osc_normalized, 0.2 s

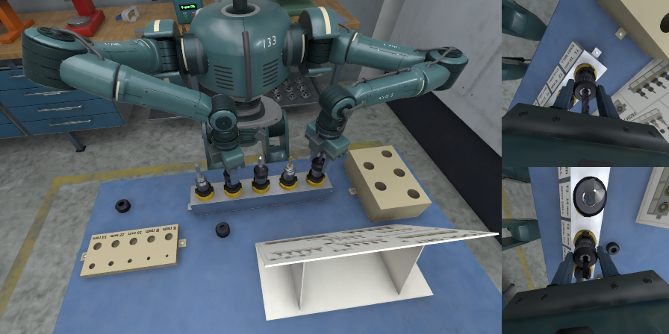R 324 -78 149, 0 0 -100, 96 29 0, 42. L 325 178 148, 0 1 -100, 91 41 0, 41. Base. Camera 760 -64 690, -64 6 -77, 13 99 -3

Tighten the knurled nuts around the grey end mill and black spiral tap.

[0.001, -0.003, 0.000, -0.002, 0.001, 0.007, -0.02, 0.000, 0.000, 0.000, -0.003, -0.004, -0.003, -0.02, 0.000, 0.000, 0.000]
